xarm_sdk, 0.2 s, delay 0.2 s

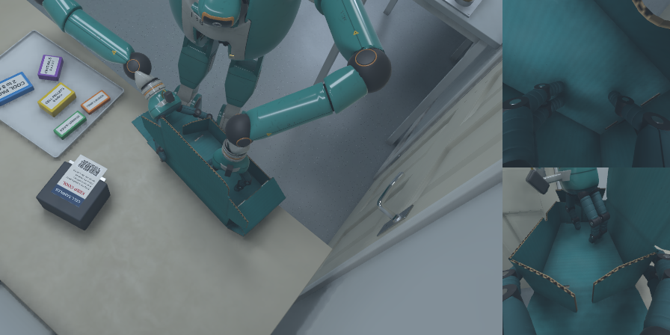R 449 66 894, 45 83 -34, 89 -46 3, 126, tips 0 -87 136, 12 87 139, -12 82 140. L 516 192 871, 14 -1 -99, -17 99 -3, 60, tips 0 39 146, 12 -38 147, -12 -37 146. Base. Camera 992 248 1963, -45 0 -89, -34 93 17
right.set_servo_cartesian([449.2, 65.5, 893.8, 174.9, -70.3, 67.2])
right.set_gripper_position(850)
right.move_thumb(0.0, -86.5, 136.2)
right.move_index(11.5, 87.1, 138.6)
right.move_middle(-11.5, 82.3, 140.2)
left.set_servo_cartesian([515.9, 192.2, 870.8, -178.2, 8.1, -170.1])
left.set_gripper_position(402)
left.move_thumb(0.0, 39.3, 145.6)
left.move_index(11.5, -37.5, 146.8)
left.move_middle(-11.5, -37.3, 146.1)
base.move(0.0, 0.0, 0.0)

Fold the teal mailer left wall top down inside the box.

right.set_servo_cartesian([452.3, 66.2, 892.0, 175.3, -70.1, 66.6])
right.move_thumb(0.0, -83.2, 138.8)
right.move_index(11.5, 88.8, 136.1)
right.move_middle(-11.5, 75.6, 143.4)
left.set_servo_cartesian([515.1, 192.7, 862.9, -177.7, 7.8, -170.1])
left.set_gripper_position(427)
left.move_thumb(0.0, 42.3, 145.8)
left.move_index(11.5, -44.5, 146.9)
left.move_middle(-11.5, -44.3, 146.1)
base.move(0.1, 0.1, 0.0)
